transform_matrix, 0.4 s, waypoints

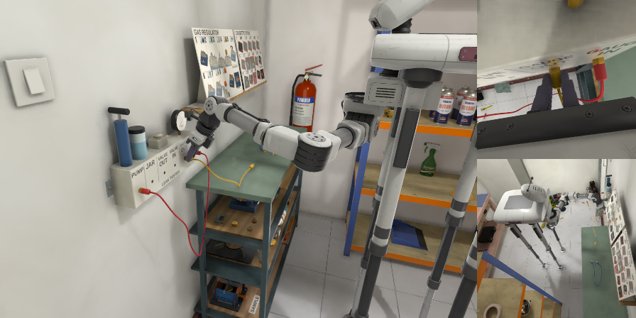R 789 251 975, 49 4 -87, 8 -100 0, 15. Base. Camera 211 1122 1392, 37 -85 -38, -91 -41 1
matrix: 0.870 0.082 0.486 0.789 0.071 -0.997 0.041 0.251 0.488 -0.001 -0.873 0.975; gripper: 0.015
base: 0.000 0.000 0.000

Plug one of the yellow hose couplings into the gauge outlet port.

matrix: 0.872 0.082 0.482 0.787 0.073 -0.997 0.038 0.251 0.483 0.002 -0.875 0.975; gripper: 0.031
